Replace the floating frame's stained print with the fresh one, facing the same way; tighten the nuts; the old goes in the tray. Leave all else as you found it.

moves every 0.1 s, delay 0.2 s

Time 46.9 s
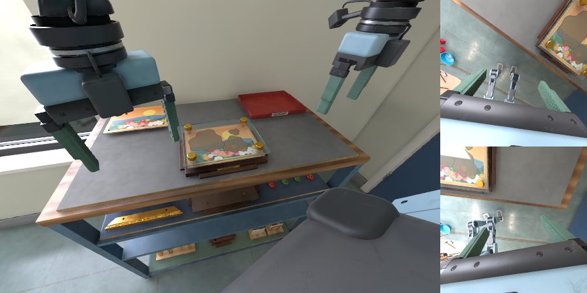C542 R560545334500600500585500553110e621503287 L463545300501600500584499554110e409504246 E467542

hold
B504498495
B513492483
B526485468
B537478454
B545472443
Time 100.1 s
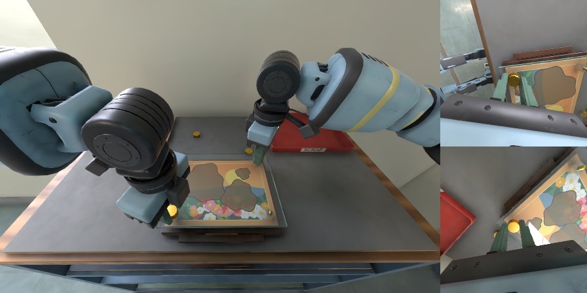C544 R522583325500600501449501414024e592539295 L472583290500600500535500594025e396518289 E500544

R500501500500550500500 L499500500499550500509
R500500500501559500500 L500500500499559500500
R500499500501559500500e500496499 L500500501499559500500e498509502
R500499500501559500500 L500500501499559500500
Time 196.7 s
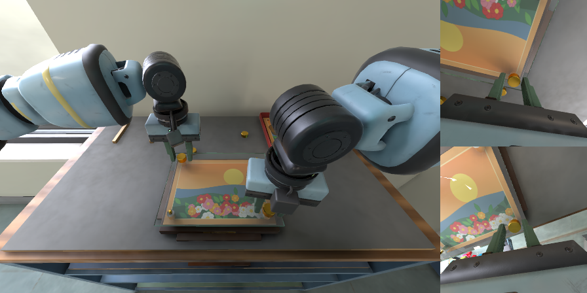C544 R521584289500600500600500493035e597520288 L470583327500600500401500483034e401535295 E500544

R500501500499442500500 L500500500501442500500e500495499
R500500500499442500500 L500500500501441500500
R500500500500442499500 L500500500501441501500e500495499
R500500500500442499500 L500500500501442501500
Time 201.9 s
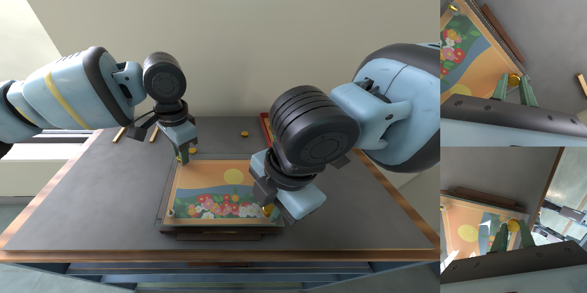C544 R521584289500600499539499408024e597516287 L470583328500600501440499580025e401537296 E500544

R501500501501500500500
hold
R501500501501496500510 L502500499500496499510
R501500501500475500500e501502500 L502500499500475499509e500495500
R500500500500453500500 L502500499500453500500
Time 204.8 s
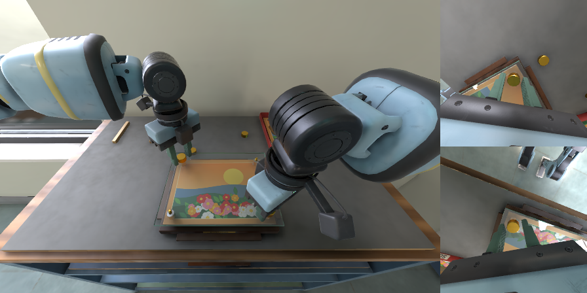C544 R521584289500600500422500437034e597538292 L471583327500600500560500580034e402523293 E500544

R500500500500466499500 L499500500501466500500
R500501500500488499500 L500500500500488500500
R500500500
hold
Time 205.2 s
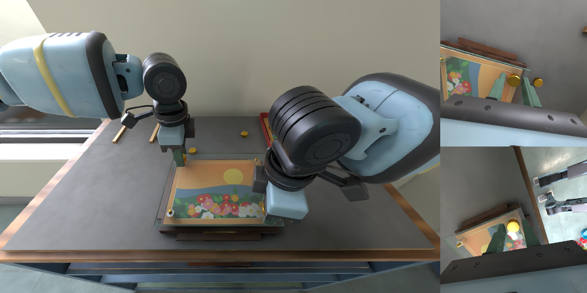C544 R521584289500600500484500401034e596541293 L470584327500600500491500600034e402520293 E500544

R500500500500504500480 L500500500500504500481
R500500500500525500500e502494499 L500501500499525500500
R500500500500547501500 L500501500499547500500
R500500500500557501500 L500501500499557499500
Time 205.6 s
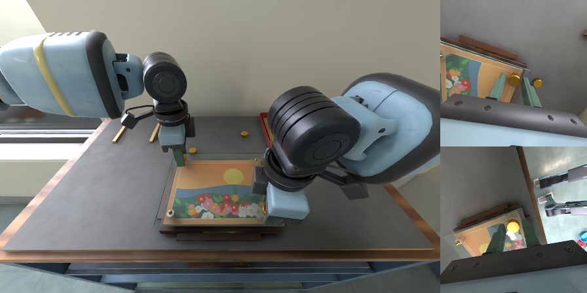C544 R521584289500600500484501401029e596541293 L471583327500600500491500600028e403520293 E500544

R500500500501558500500e501492499 L500501500498559500500e498508501
R500500499501558500500 L500501500498559500500
R500500499501559500500 L501501500498559500500
R499500499501558500500e500491499 L501500500498558500500e501506502
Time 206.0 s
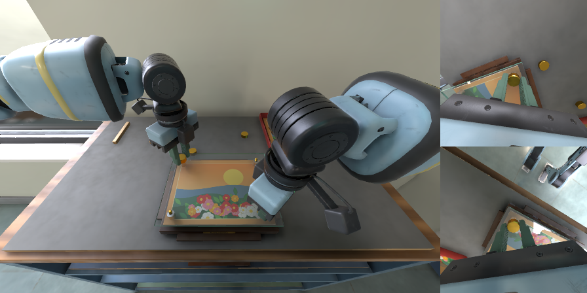C544 R521584289500600500418500442025e597538292 L470584327500600501565499576024e402524293 E500544

R499500499501558501500 L501500500499558500500
R499500499501559501500 L501500500499559500500
R499500499500558501500e500491499 L501500500499559500500e500505501
R498500499500558501500 L501500500498559500500
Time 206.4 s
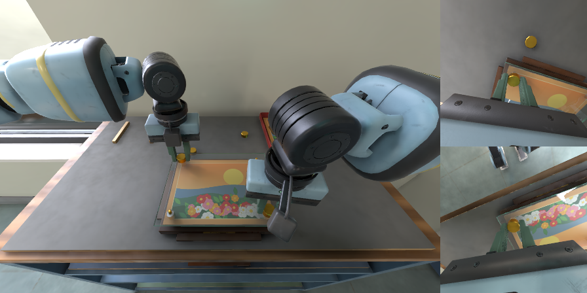C544 R521584289500600501404500527025e597535291 L470583327500600500600500498024e401527294 E500544

R498500500501559501500 L501500500498559499500
R498500500501559501500e500491498 L501500500498559499500e500504501
R498500500501558501500 L501501499499559499500
R498500500502558501500 L501501499499559499500
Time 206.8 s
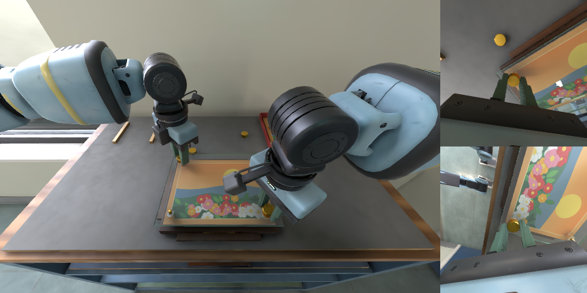C544 R521584289501600500460501592025e597532291 L470584328500600500561500421024e401530295 E500544

R498500501502558501500e501489497 L501501499498558500500e500505502
R498500501502559501500 L501501499498559500500
R498500501502559501500 L501501499498559500500
R498500502502559501500e499491498 L501501499497559500500e501504502
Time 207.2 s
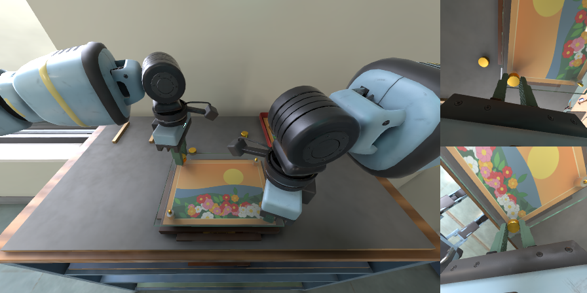C544 R521584289501600499546500589025e598527290 L470583327500600501477501403024e401532295 E500544

R498500502502559501500 L501501499497559500500
R499500502502558501500e499490497 L501501499498559500500
R499499502502558500500 L501501499498559500500e501504501
R499499502501559500500 L501501499498559500500
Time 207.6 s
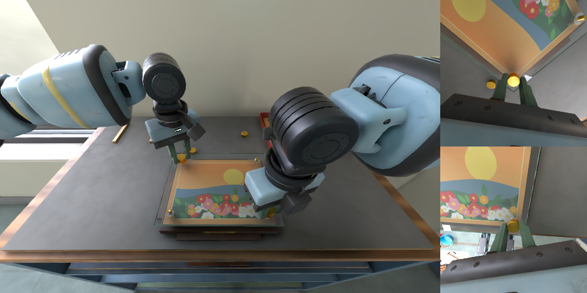C544 R521585289500600499598500520025e598524289 L470584328500600500410500457024e401534295 E500544

R499499502501559501500e498488496 L501500499498559500500e502502500
R500499502502558501500 L501500499499558500500
R500499502502554500500 L501500499499554500500
R500499502501534500500 L501500499499534500500
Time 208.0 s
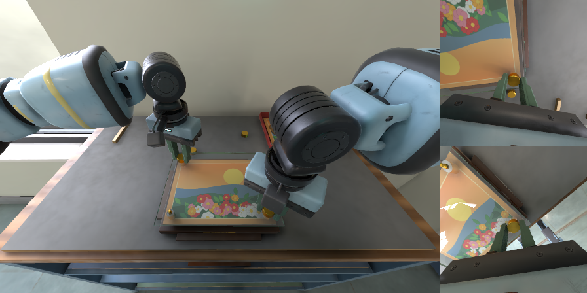C544 R521584288500600499577499436025e597519288 L470583327500600500410500544024e401536295 E500544

R500499502501512500500 L501500499499512500500
hold
hold
R500499501501475500510e501501500 L501500499500475500510e502496499
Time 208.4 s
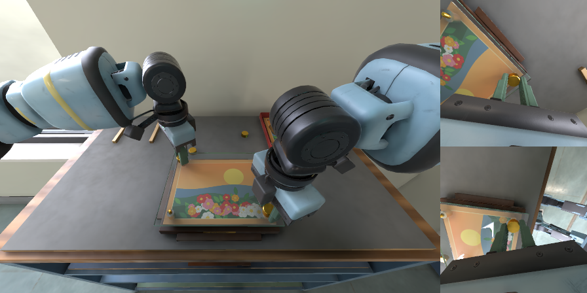C544 R521584289500600499534499406025e597516287 L470583327500600501444499583024e401537295 E500544

R500499501500450500509 L501500499500451500500
R500499501500441500500 L501500499501442500500e501496500
R500500501500441500500 L500500500501440500500
R500500500500441499500e500509503 L500500500501441500500e500495498
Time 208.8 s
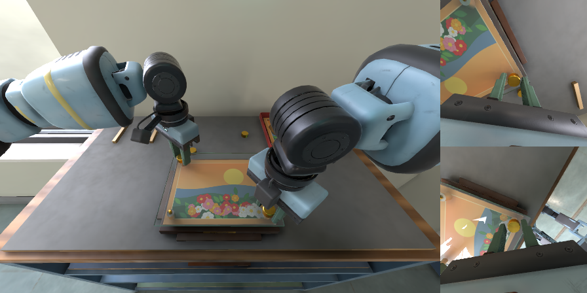C544 R521584289500600500566500425034e597518287 L470583327500600500419500558034e401536296 E500544

R500501500499441499500 L500500500501441500500
R499500500499442500500e500507502 L500500500501442500500e499494500
R500500500499442500500 L500500500501442500500
R500500499500441499500 L500500500501441501500
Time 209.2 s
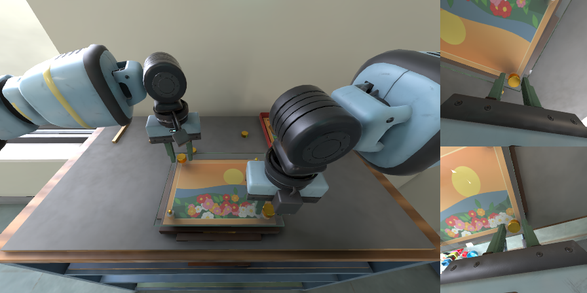C544 R521584289500600500600500505034e597523289 L471583327500600500404500472034e401534295 E500544

R500501499500441499500 L500500500501441501500e500495499
R500500500499441500500 L500500501502441500500
R500500500499441499500e500507502 L500499500502441500500e500494499
R500500500499442499500 L500500499501442500500
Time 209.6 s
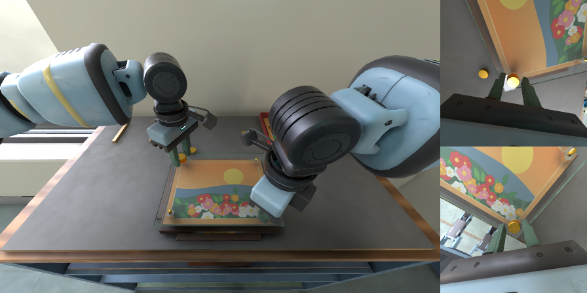C544 R521584289500600500559500581034e598527290 L471584327500600499461499408034e401533295 E500544

R500500500499442500500 L500500500501442500500e501493499
R500500500499441500500 L500500500501441500500
R500500500500441500500e500505501 L500500500501441500500
R500500500500441500500 L500500500501441500500
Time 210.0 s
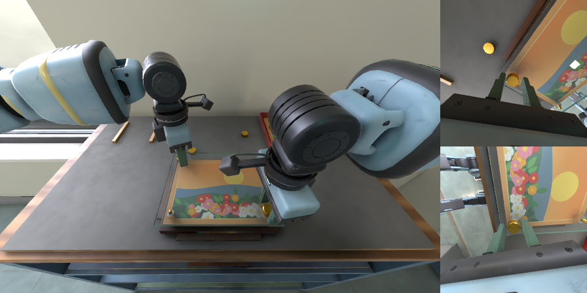C544 R521584289500600500474500597034e598531291 L471583327500600500548500412034e401530294 E500544

R500500500500446499500 L499500500501445500500e500495499
R500500500499466499500 L500500500500466500500
R500500500500488500500 L500500500500489500500
hold
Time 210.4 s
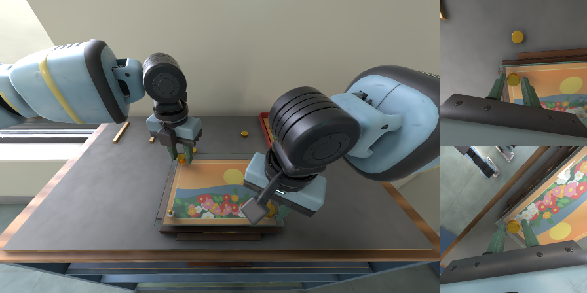C544 R521584289500600500410500543034e597534291 L471584327500600500598500480034e401528294 E500544

R500500500 L500500500
R500500500500504500481 L500499500500504500481
R500500500500523500500 L500500500500522500500
R500500500500543500500 L500500500499543500500e501503501
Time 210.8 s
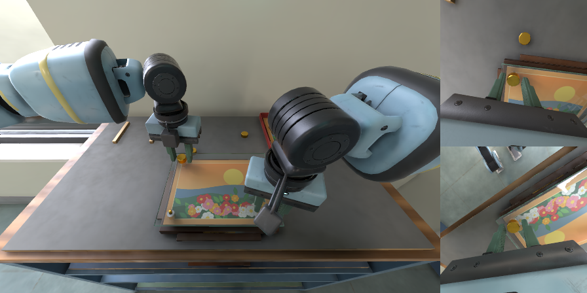C544 R521584289500600500406500533034e597535292 L471584327500600500599500490034e401528294 E500544

R499500500501552501500e500490498 L501500500499552500500
R499500500501553501500 L501500500499554499500
R499500501501553501500 L501500500498554499500
R499500501501553501500 L502500500498554500500e501503501
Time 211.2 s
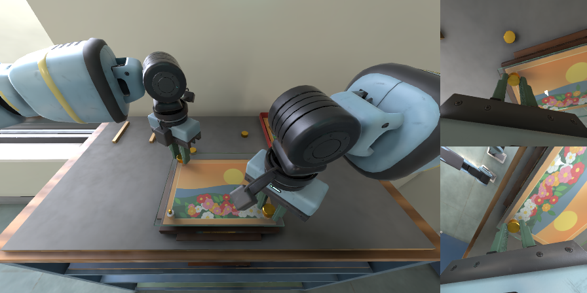C544 R521584289500600500436500577025e598532291 L470583327499600500581501441025e401529294 E500544

R499499501501553501500 L502500500498554499500
R499499501501553501500e500489497 L502500499498554499500
R499499501502554501500 L502500499498555499500e500506501
R499499501502553500500 L502500499498555499500
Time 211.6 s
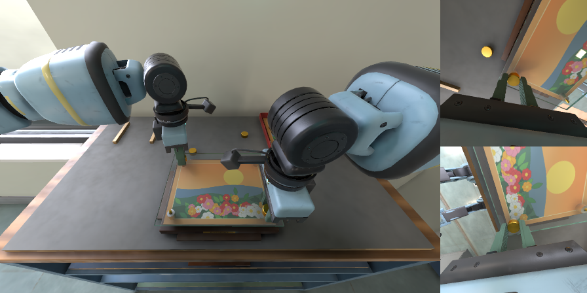C544 R521585289500600499511501599025e598530291 L470584328499600500513500401025e401531295 E500544

R499499501502553500500 L502500499498555499500e501503501
R499499501501552501500 L502500499498553500500
R500499500501542501500 L501500499499543500500
R500499499500531500500 L500500499499531500500
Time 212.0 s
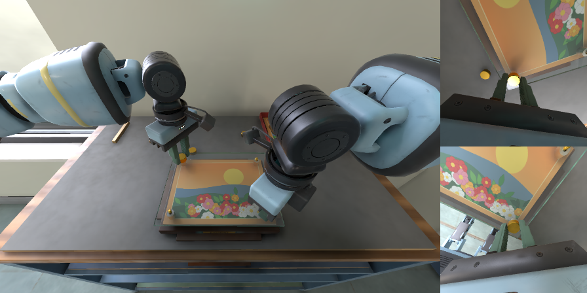C544 R521584289501600500579500561025e597525289 L470583328500600500436500423025e401533295 E500544

R500499500500523500500 L500500500499522500500
R500499500500517500500 L500500500500516500500
R500499500500509500500 L500500500500509500500
hold
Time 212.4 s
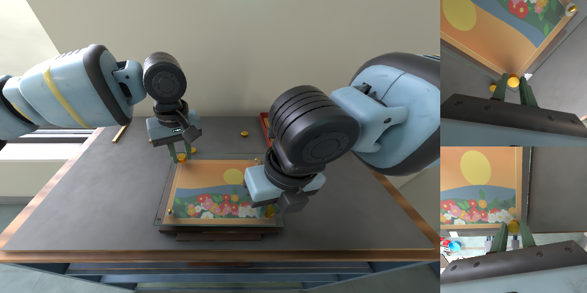C544 R521584289500600500599500516025e597524289 L470583327500600500407500464025e401535295 E500544

hold
hold
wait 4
L501500500500511500500e501496500
L501500500500521500500
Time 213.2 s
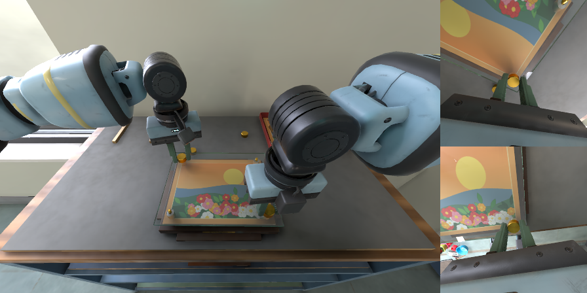C544 R521584289500600500600500509025e597523289 L470583327500600500404500471024e401535295 E500544

L501500500499521500500
R500499500500501500500 L501500500499517500500
L501500500500511500500
hold
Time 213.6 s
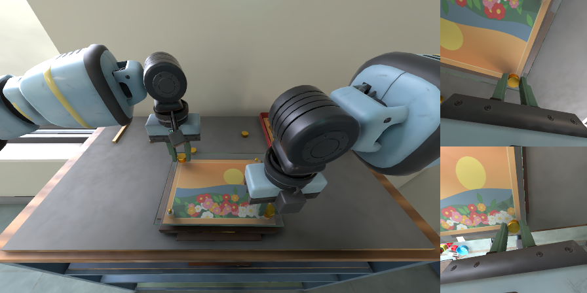C544 R521584289500600500600500508025e597523289 L470583327499600500400499494025e401535295 E500544

hold
R500499500501501500515 L501500500500501499515
hold
hold
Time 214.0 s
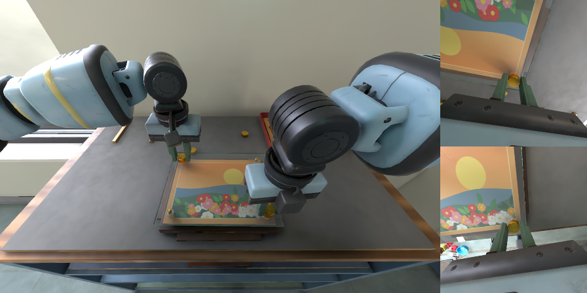C544 R521584289500600500600500508027e597523289 L470583327499600500400499500025e401535295 E500544

R500500500
R500499500 L500499500
R500492500e500494498 L500492500
R500485503499498500500e500491497 L500485501500498500500
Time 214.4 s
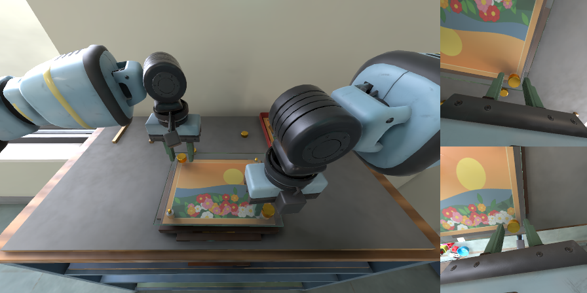C544 R521584289500600500600500507040e597523289 L471583327500600500400500501040e401535295 E500544

R499484519499489500500e499495499 L501485505500489500500
R499487537500480500500 L502489510500479500500
R499493548500476500500 L502493515501474500500
R499498552500475500500 L502496518501472500500
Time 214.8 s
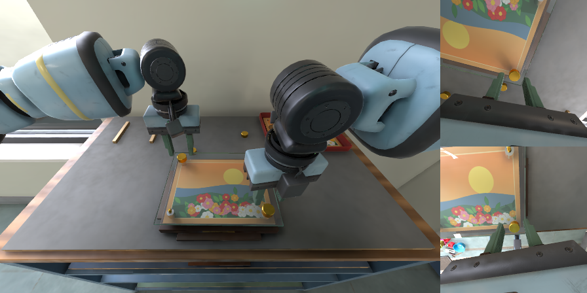C544 R520578295500600500598500519040e597521288 L471578329500600500401500489040e402533296 E500544

R499500553500474500500 L503499519501471500500e511495503
R498500553500474500500 L503501519501471500500e513495504
R498500553500474499500 L503502519501471500500e511498503
R498501553500474499500 L503505518500472500500e511501503
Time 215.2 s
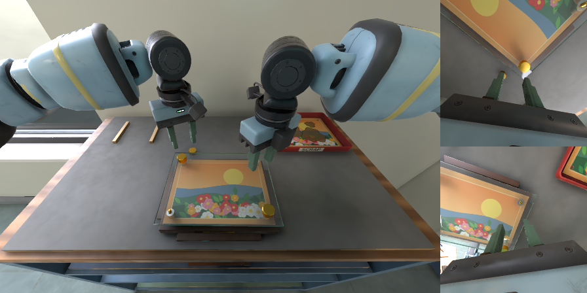C544 R520577318499600499584501554040e593525292 L472577337500600500414500448040e406531297 E500544

R498500553501474500500 L502509516501472500500
R498500553501474500500e469503510 L502513513501472500500
R499501550501475500500e467502509 L502515509501473500500
R498501548501476500500e463505508 L501516506501475500500
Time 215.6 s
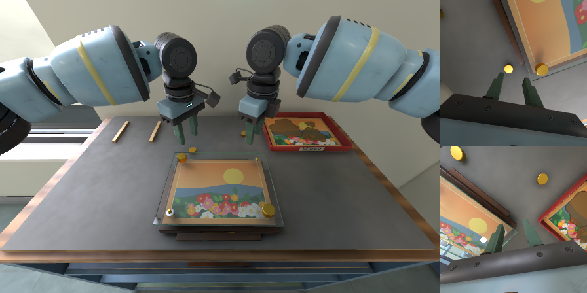C544 R519576341500600499557501582040e583528296 L473579344500600500444500417040e411531298 E500544

R498510543500477500500e460509507 L500516504500476500500
R498521538501477500500 L500514502500478500500
R499529529501478500500 L500512501501481500500
R499531515501482499500 L500510501501485500500
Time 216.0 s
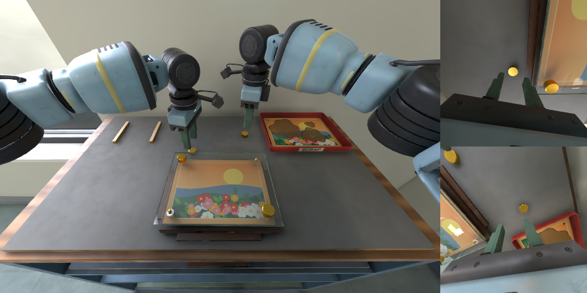C544 R518580361499600499524502597040e566531300 L474587347500600500480500402040e413534299 E500544

R499524506501488499500 L500507500500490500500
R500511502501494500500
R500503500 L500501500500499500500
L500500500
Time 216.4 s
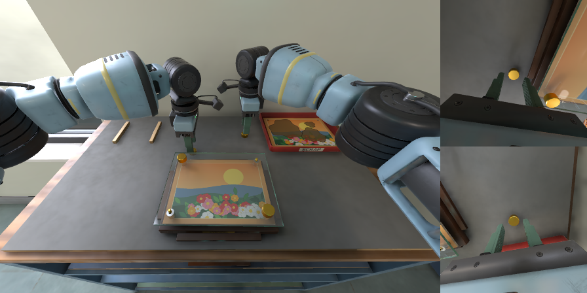C544 R518591367500600499501501600040e557538301 L474591347500600500499500400040e413536299 E500544

hold
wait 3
R501504501 L501504500
R502508501 L501508500
R501514501 L501514500
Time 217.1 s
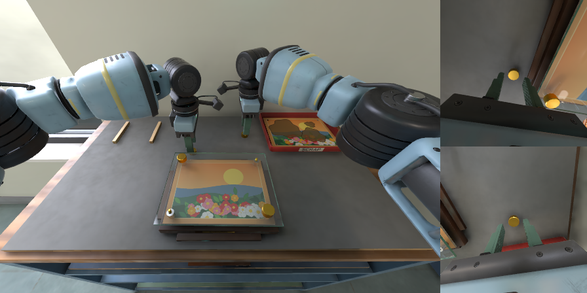C544 R518591367500600500500500600040e558539302 L474591347500600500500500400040e413536299 E500544

R501516500 L501516500
R500511500 L500511500
hold
hold
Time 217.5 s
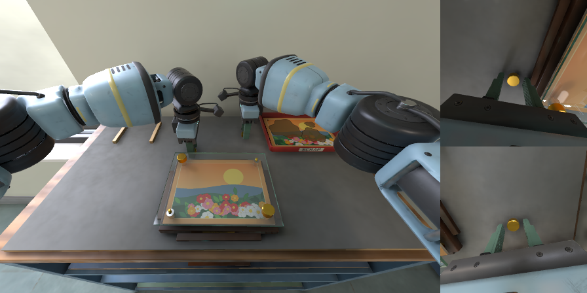C544 R518597367500600500500500600040e558541302 L474597347500600500500500400040e413539300 E500544

hold
hold
hold
R500501500
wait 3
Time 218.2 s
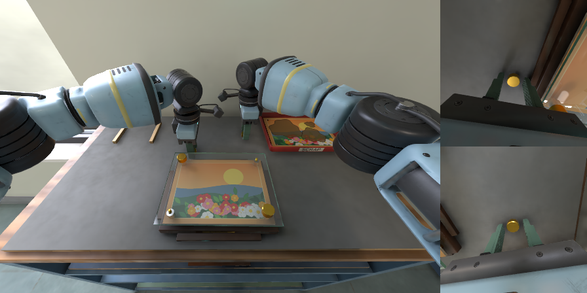C544 R518598368500600500500500600040e558542302 L474597347500600500500500400040e413540300 E500544

R500500500500500500475 L500500500500500500475
hold
hold
hold
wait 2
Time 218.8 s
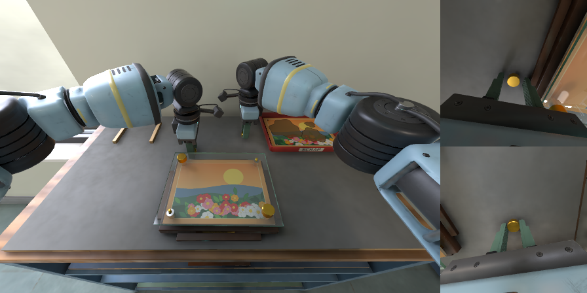C544 R518598368500600500500500600024e558542302 L474597347500600500500500400040e413540300 E500544

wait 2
R500498500 L500498500
R500493500 L500493500
R500484499500491500500 L500483499500491500500
R500475498500475500500 L500471498501473500500e501481499
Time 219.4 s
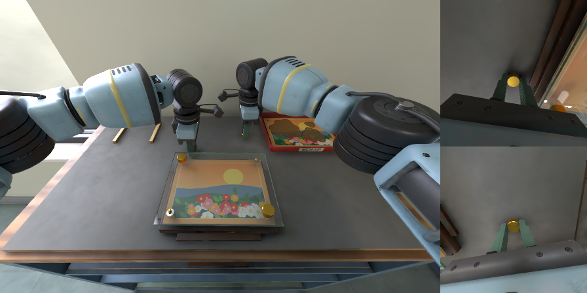C544 R518597368500600500500500600024e558542302 L474597347500600500500500400024e413540300 E500544

R500469496500463500500e501492501 L500462494501459500500e499475496
R500467493499457499500e504481498 L499459488501454501500e497475496
R501469489499456499500e510476497 L498465480501453501500e491474492
R501473484499458500500e518483497 L497476471500454500500e486476490
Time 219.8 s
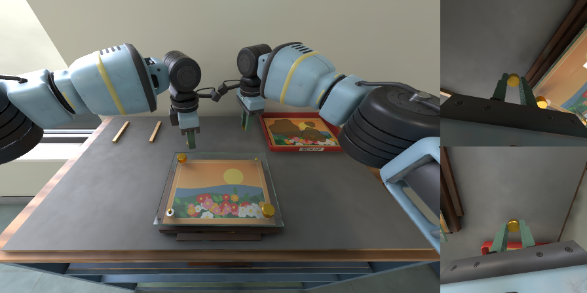C544 R518588367499600500467500594024e559539302 L474585346500600500535500406024e413533299 E500544

R501477479499458501500e524488497 L498483466501455499500e482481489
R502486474499458500500e528492496 L498492462500455500500e482488490
R501492471499459500500e528496496 L498498461500455500500e484488490
R501496469499459500500e527499495 L498500460500455500500e483488489
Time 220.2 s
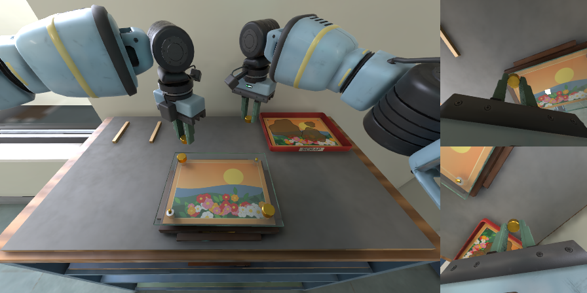C544 R519575360500600500416500554024e566530300 L473573334500600501587501451024e407522295 E500544

R502499468499459500500e526501495 L497500460501455500500e485488489
R502500468499459500500e523502495 L497500460501455500500e488487489
R502501468499459500500e520503495 L498500460500455500500e490486489
R502501468499459500500e518503495 L498500460500455500500e492485489
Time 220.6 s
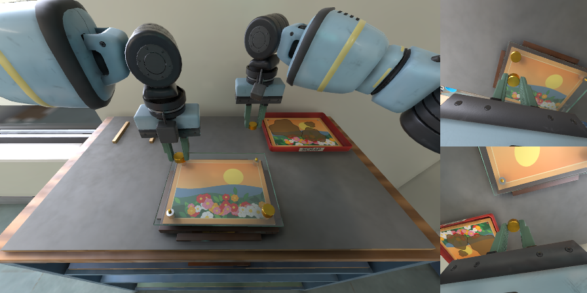C544 R519573346500600500400500494024e578529298 L472572316500600501599500517024e400517290 E500544

R502500469499459500500e517503495 L497500461501454500500e493484488
R501500473499464500500e513502496 L497500465501460500500e495485489
R501500479499473500500 L498500473500470500500e497488492
R500500488499484500500 L499499485500481500500
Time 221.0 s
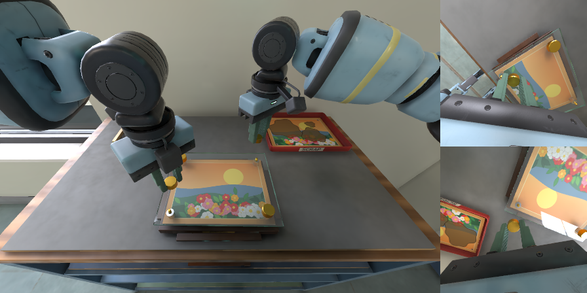C544 R520573332500600501423500436024e587530295 L471572298500600501566500576024e396510285 E500544

R500500496500494500500 L500500494
R500500500500499500500
hold
R500500500
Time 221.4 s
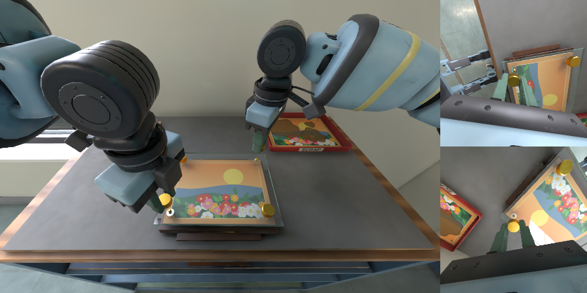C544 R521573326500600500443500418024e590531295 L471573291500600500540500592024e395507283 E500544

hold
hold
R500501500 L500501501
R499506500 L499506501
R499513499 L498513502
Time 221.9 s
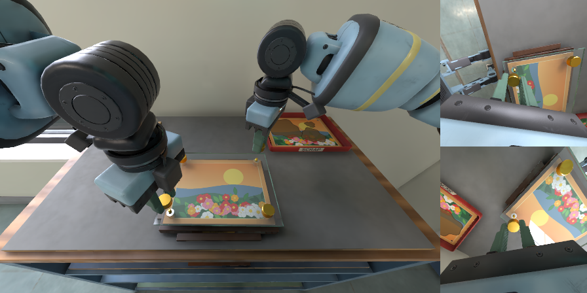C544 R521573326500600500443500418024e590531294 L471573291500600500540500592024e395507283 E500544

R499519499 L498520502
R500522500 L500523500
R500517500 L500517500
R500511500 L500511500
